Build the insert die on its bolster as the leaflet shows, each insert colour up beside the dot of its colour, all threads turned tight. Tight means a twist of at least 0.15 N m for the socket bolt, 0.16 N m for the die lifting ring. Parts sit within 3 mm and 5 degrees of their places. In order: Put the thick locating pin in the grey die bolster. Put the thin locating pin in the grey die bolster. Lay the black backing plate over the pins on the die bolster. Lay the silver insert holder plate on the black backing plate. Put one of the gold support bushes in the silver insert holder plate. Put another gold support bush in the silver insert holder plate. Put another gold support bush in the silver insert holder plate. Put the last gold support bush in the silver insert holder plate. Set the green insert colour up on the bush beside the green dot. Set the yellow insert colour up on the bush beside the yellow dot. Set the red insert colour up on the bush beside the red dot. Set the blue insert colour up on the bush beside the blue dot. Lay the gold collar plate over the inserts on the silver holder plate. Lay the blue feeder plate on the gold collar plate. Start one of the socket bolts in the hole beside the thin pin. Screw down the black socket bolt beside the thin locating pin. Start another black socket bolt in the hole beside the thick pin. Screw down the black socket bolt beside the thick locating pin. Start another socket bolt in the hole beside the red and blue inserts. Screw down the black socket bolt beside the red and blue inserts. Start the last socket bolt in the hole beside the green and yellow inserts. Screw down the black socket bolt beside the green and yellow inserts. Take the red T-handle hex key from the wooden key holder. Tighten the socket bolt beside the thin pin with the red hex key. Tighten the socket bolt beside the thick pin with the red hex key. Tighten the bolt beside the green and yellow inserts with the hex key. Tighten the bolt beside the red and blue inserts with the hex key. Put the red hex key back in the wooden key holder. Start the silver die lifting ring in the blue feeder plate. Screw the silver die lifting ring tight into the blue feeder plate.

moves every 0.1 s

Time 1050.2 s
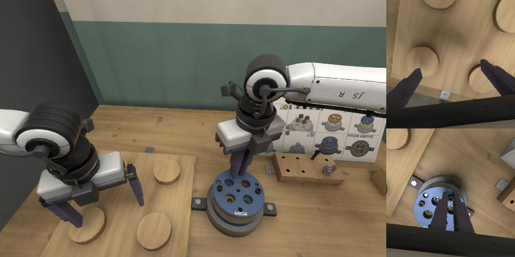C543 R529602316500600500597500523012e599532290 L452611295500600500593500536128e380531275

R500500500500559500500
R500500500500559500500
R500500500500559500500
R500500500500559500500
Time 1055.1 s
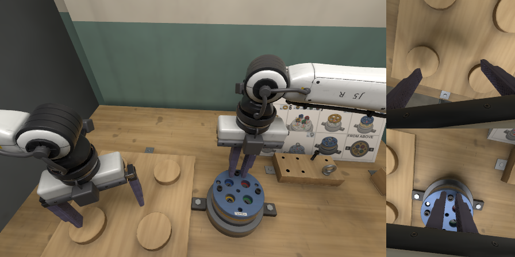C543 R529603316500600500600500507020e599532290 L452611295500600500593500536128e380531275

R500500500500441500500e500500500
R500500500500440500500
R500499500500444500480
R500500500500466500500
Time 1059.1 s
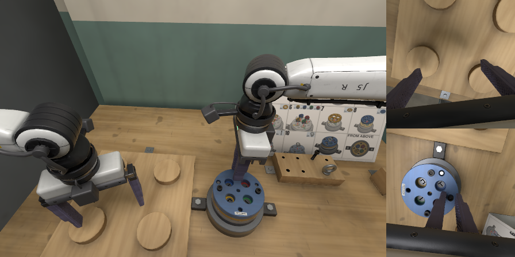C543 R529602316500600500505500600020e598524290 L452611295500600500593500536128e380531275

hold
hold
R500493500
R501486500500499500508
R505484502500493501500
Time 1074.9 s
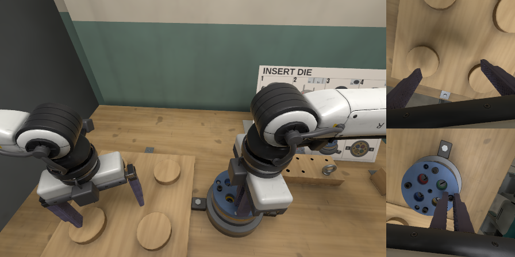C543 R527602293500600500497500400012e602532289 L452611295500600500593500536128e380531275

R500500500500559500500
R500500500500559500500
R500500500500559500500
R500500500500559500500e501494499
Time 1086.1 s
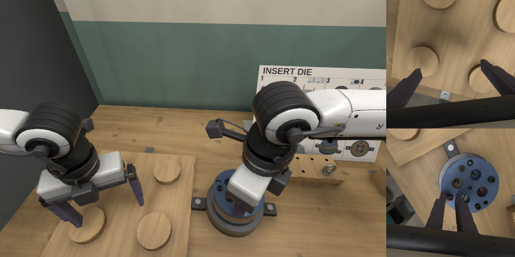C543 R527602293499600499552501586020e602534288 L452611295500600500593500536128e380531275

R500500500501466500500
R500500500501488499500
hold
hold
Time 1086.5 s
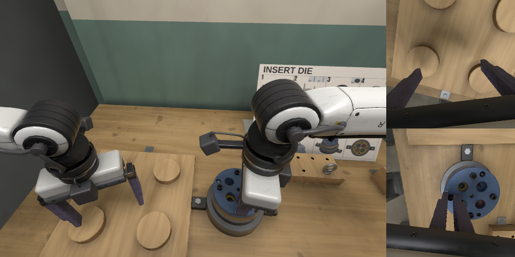C543 R527601293500600500523500597012e602533289 L452610295500600500593500536128e380531275

hold
R500500500500505500500
R500500500500525500500
R500500500500547501500
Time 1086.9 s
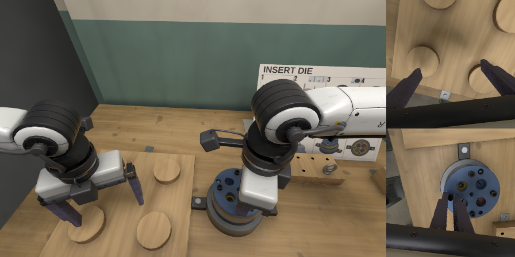C543 R527601293500600500539500592012e602533289 L452610295500600500593500536128e380531275

R500500500500557501500
R500500500500559500500e501496500
R500500501499559500500
R500500501500559500500
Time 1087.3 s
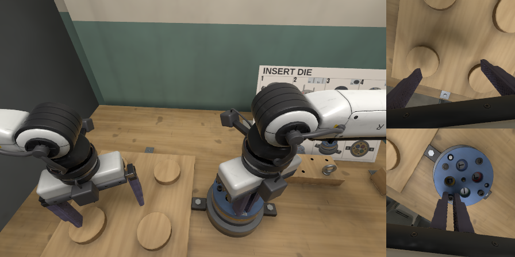C543 R527602293500600500596500529012e602533289 L452611295500600500593500536128e380531275

R500500501500559500500
R501500501500559500500e501497499
R501500501500559500500
R501500501500560500500
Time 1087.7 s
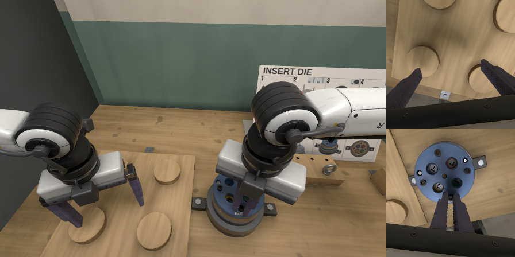C543 R527602293500600500583500444012e602532289 L452611295500600500593500536128e380531275

R501500501500560500500
R501500501500559500500e501495499
R501500501500559499500
R501500500500559499500
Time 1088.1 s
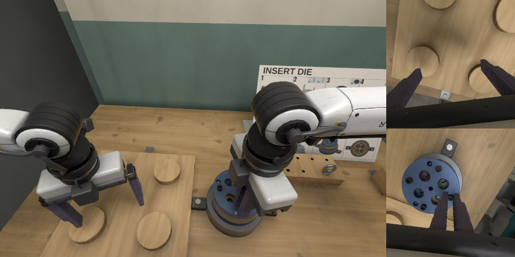C543 R527602293500600500508500400012e602531288 L452611295500600500593500536128e380531275

R501500500500559500500
R501500500500559500500
R501500500500560499500e500494500
R501500500500560499500
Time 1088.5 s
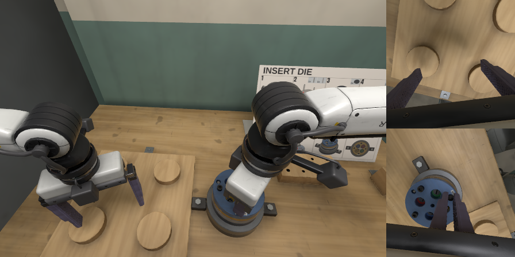C543 R527602293500600500427500431012e602530288 L452611295500600500593500536128e380531275

R501500500500559499500
R501500500500559500500
R501500500500559500500
R501500500500559499500
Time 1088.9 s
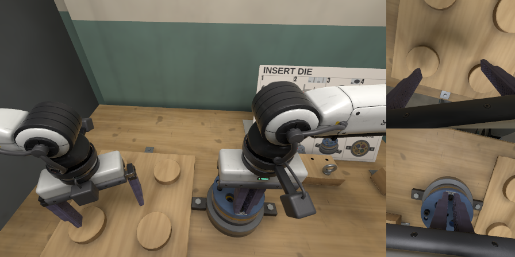C543 R527602294500600500401500514012e602529288 L452610295500600500593500536128e380531275

R501500500500559500500e498495500
R501500500500559500500
R501500500500559500500
R500500500500555500510e499495500
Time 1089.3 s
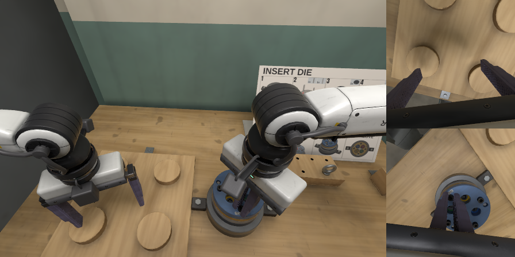C543 R527602294500600500448500586012e602528288 L452611295500600500593500536128e380531275

R500500500500535500509
hold
hold
hold
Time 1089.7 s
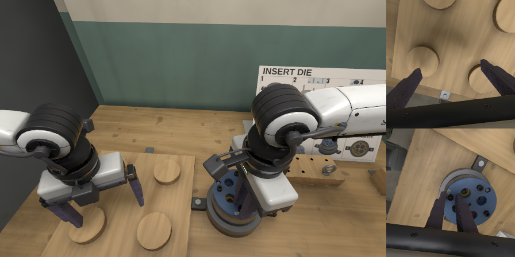C543 R527603294500600500477500597021e602527288 L452611295500600500593500536128e380531275

hold
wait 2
R500492500499500500540
R502481500499500500540
R508468502500498500540
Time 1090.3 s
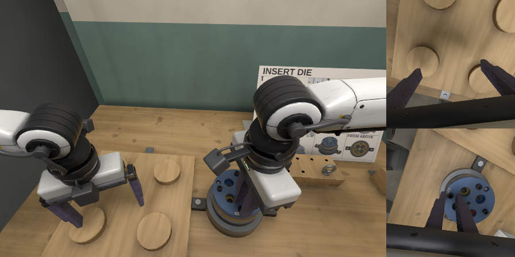C543 R527599293500600499477500597021e602525287 L452611295500600500593500536128e380531275

R518462504500495500540
R534469508500490500540
R549482511500485500540
R559492513500482499540
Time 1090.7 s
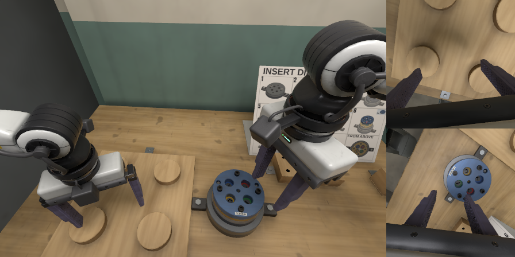C543 R541586297499600500463500593061e614523277 L452611295500600500593500536128e380531275

R564498515500480499540
R566500516500479499540
R567501515500479499530
R567501516500480499500
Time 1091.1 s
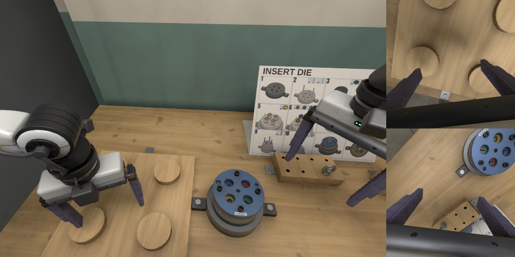C543 R569585303499600500436500577120e629529259 L452611295500600500593500536128e380531275

R567501516500480499500e516507466
R567501516501479499500e511505472
R567500516501479499500e508506478
R567500516500480499500e505504485
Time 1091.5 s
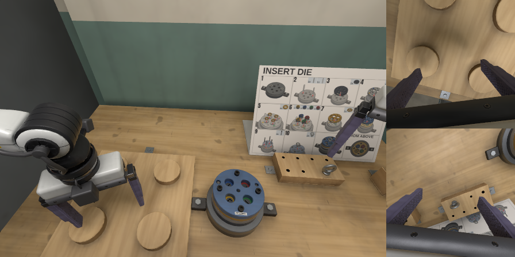C543 R598585310499600500416499554120e635532246 L452611295500600500593500536128e380531275

R568501516500480499500e503502490
R567501517501479499500
R566500517501480498500
R562500515501482498500
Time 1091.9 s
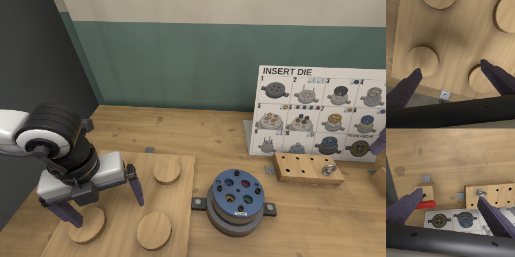C543 R628585317499600499404499526120e635533244 L452611295500600500593500536128e380531275

R554501514501483498500
R539505511501488498500
R523508507500493498500
R511506504500496499500
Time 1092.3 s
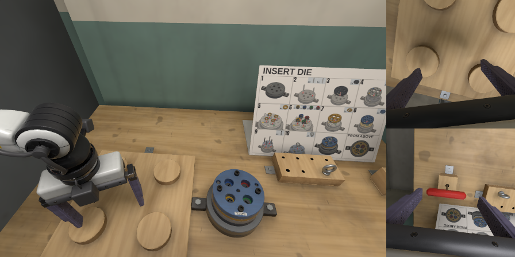C543 R645587321500600500400500508120e634533248 L452611295500600500593500536128e380531275

hold
hold
R499500501
hold
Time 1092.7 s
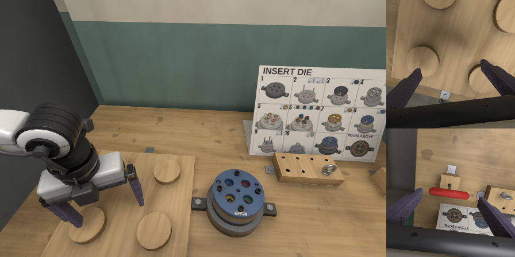C543 R646587322500600500400500507120e634533249 L452611295500600500593500536128e380531275

hold
R502507500
R503515500
R503522500
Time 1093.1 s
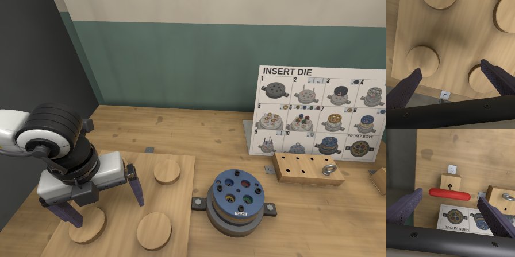C543 R647590322500600500400500507120e634533248 L452611295500600500593500536128e380531275

R501526500
R500523500
R500517500500501500460
R500510500500501500460
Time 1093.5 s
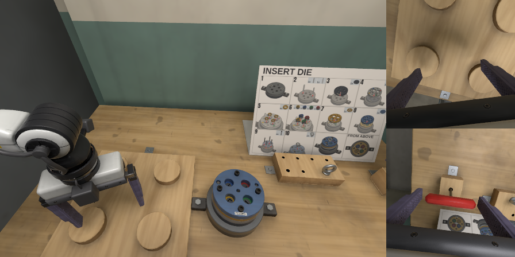C543 R647600322500600500400500507120e634536248 L452611295500600500593500536128e380531275

R500504500501500500460
R500501500501500500460
R500500500500500500490
R500500500500500500490
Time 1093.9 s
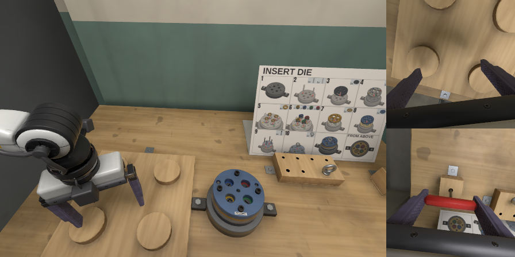C543 R647601322500600500400500507095e634536247 L452611295500600500593500536128e380531275

R500500500500500500490
hold
hold
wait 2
R500492500
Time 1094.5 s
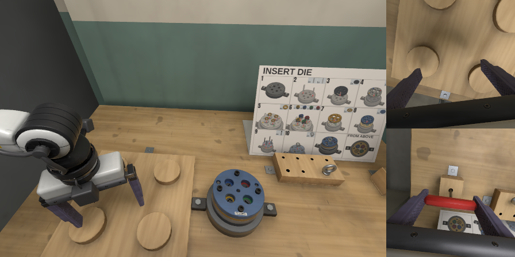C543 R647601321500600500400500507095e634536247 L452611295500600500593500536128e380531275

R500482500
R500469500
R498458500500498500500e498487505
R492453499499492500500e497486505
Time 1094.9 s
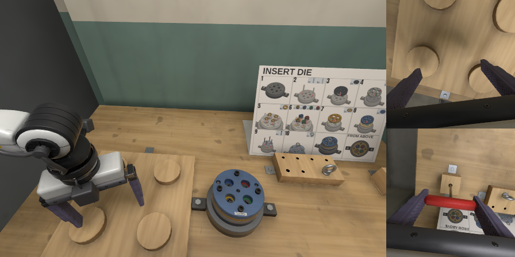C543 R646586322500600501400500505095e634533248 L452611295500600500593500536128e380531275

R482454497499484499500e497486503
R467463495500471499500
R453473493500459500500
R445486492499451501500
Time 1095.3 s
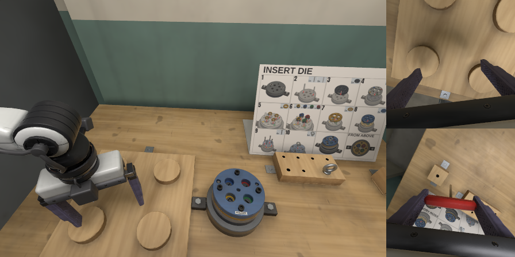C543 R630570319501600501410502456095e634528248 L452610295500600500593500536128e380531275

R442497492499448501500
R441501492499447501500
R441501491499447501500
R441501491499447501500
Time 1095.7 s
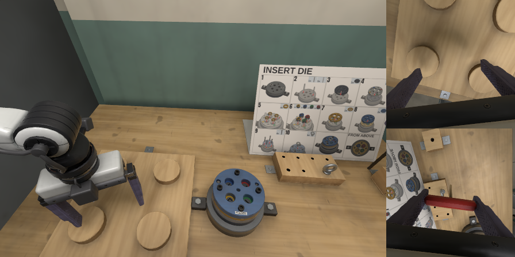C543 R605570315501600501469501405095e633528249 L452610295500600500593500536128e380531275

R441501492499447501500e494495515
R440501492499447501500e492492518
R440501492499448501500
R441501492499448501500
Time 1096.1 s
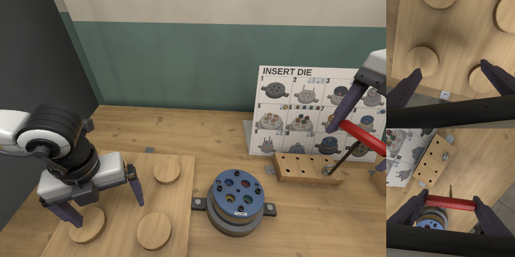C543 R579571311501600500546500411095e629526258 L452611295500600500593500536128e380531275

R441500492500448501500
R441500491500448501500
R442500491499448501500e474492533
R444500492499450501500e471491532
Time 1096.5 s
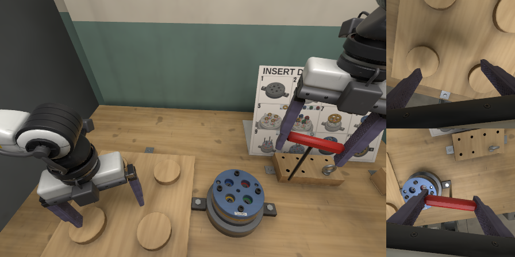C543 R554571307500600500596500471095e619523272 L452611295500600500593500536128e380531275

R449500493500454501500
R462500494500466501500
R476500496500479501500
R489501499500490501500
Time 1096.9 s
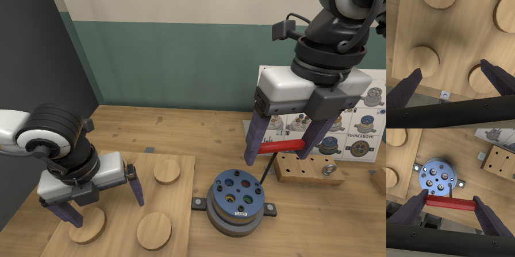C543 R539571305500600500599500516095e609522282 L452611295500600500593500536128e380531275

hold
R501500500500500500500
R501500500
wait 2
R500500499
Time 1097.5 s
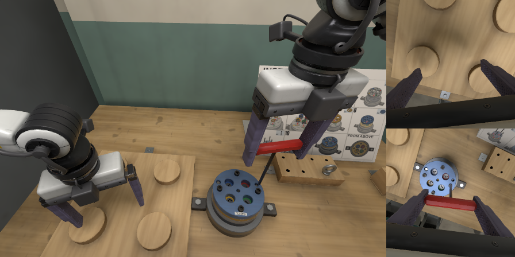C543 R539571305500600500599500517095e608522282 L452611295500600500593500536128e380531275

R500500498
R501499497
R501500497
R501502498
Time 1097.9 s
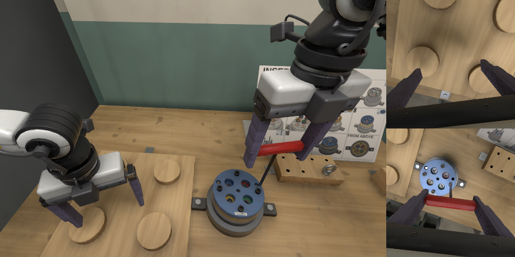C543 R539571304500600500599500517095e609522282 L452611295500600500593500536128e380531275

R501505498
R500508499
R500511499
R500510500
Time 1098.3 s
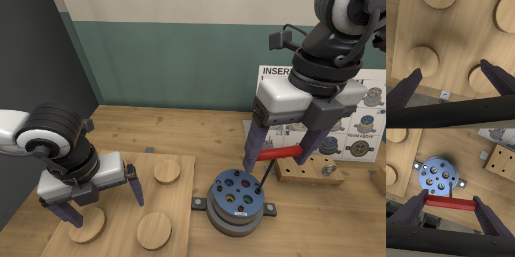C543 R539575304500600500599500517095e609524282 L452611295500600500593500536128e380531275

R500507500500503500500
R499504500500524500500
R499501500500547500500e500493498
R500500500500556500500
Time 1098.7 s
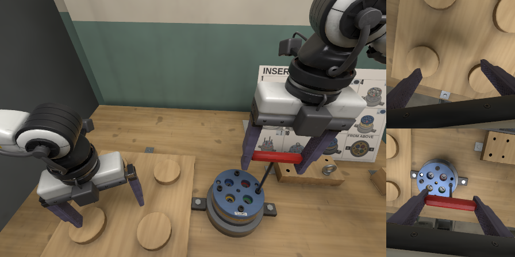C543 R539577304500600500598500481095e610523281 L452611295500600500593500536128e380531275

R500500500500558500500
R500500501500559500500e500489497
R500500501500559500500
R500500501500559500500
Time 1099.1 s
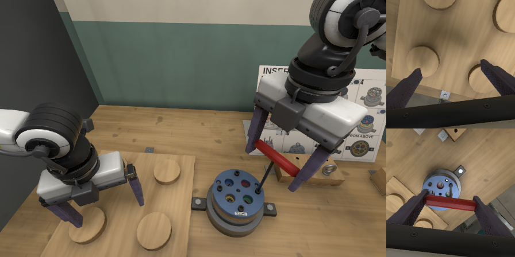C543 R539577304499600500547500412095e610520280 L452611295500600500593500536128e380531275

R500500501500558499500
R500500501500558499500
R501500500500559500500e499489496
R501500500500559500500
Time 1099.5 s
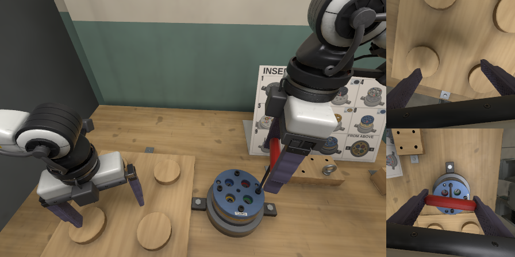C543 R539577304500600500462500407095e610516279 L452611295500600500593500536128e380531275

R501500500500558500500
R501500500500550499500
R501500500500541499500
R501500500500530500500e499492497
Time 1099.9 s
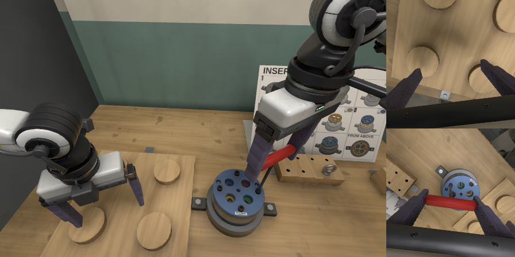C543 R539577304500600500410500457095e610513278 L452611295500600500593500536128e380531275

R501500500500520500500
R500500500500512499500
R500500500500507499500
hold
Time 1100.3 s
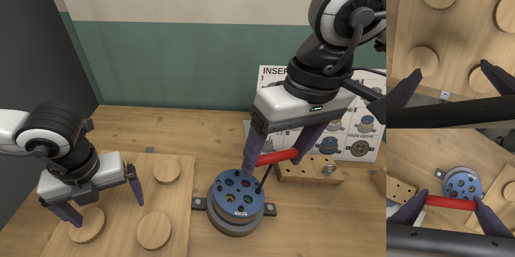C543 R539577304500600500403500474095e609511277 L452611295500600500593500536128e380531275

hold
hold
R500499500500495500500
R500499500500489500500
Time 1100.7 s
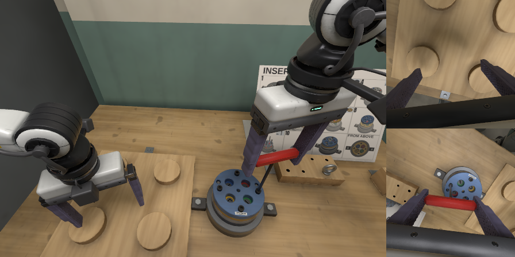C543 R539577304500600500404500471095e609512277 L452611295500600500593500536128e380531275

R500496500500491500500
R500493500
R499489500500497499500
R498486500500493499500
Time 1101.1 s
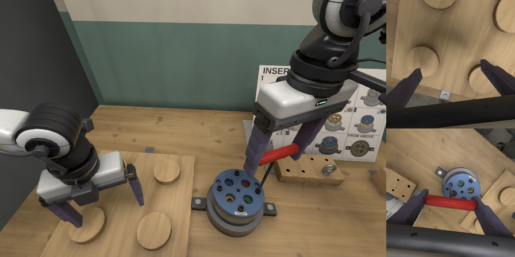C543 R539574304500600500407500463095e609511278 L452611295500600500593500536128e380531275

R494489501500480500500
R489495501500466500500
R486499501500454500500
R484500502500447500500e488505512
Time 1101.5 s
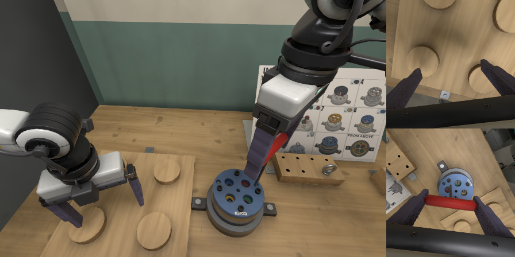C543 R535571305500600500435501424095e605512281 L452611295500600500593500536128e380531275

R483500502500445500500e487505512
R483500502500445501500e486506512
R483500502500444501500
R483499502500444500500
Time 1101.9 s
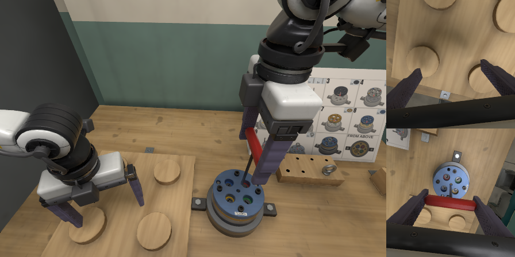C543 R527571306499600500513500401095e600515286 L452611295500600500593500536128e380531275

R483500502500444500500
R483500502500445500500
R484500502500446500500e484505509
R485500501500450500500
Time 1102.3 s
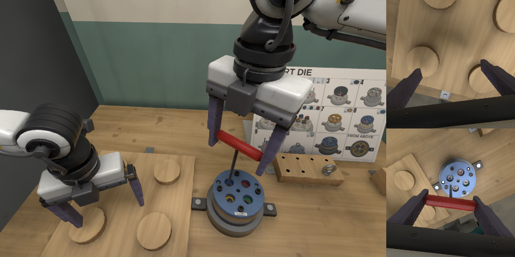C543 R520571306500600500582500443095e592518291 L452611295500600500593500536128e380531275

R489500501501462500500
R493500501501476500500
R497500501500488500500
hold
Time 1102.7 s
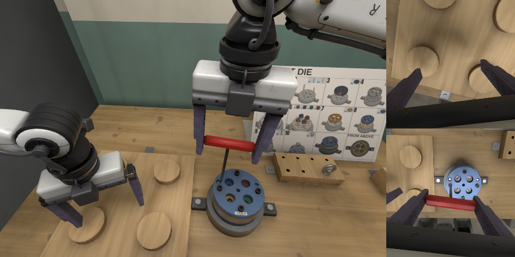C543 R517571307500600500598500481095e589520293 L452611295500600500593500536128e380531275

hold
R500500499500500500500
hold
R500500500
hold
R500500499
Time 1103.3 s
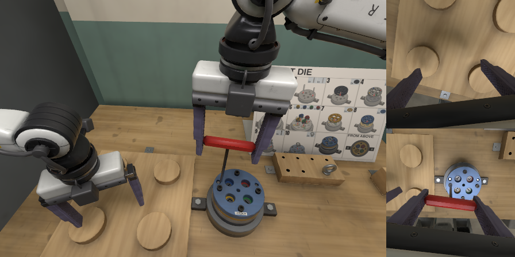C543 R517571307500600500598500481095e589520293 L452611295500600500593500536128e380531275

R499500498
R499500498
R499500498
R499502498
